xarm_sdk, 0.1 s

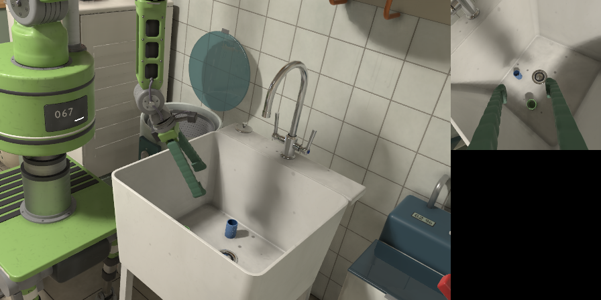R 567 216 342, 30 43 -85, 68 -72 -13, 102. Camera 1309 -669 1103, -52 70 -49, 75 65 13
arm.set_servo_cartesian([566.9, 216.5, 341.7, -171.5, -30.4, 39.0])
arm.set_gripper_position(617)

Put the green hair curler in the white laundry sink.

arm.set_servo_cartesian([578.5, 218.2, 388.2, -168.1, -37.7, 35.5])
arm.set_gripper_position(827)
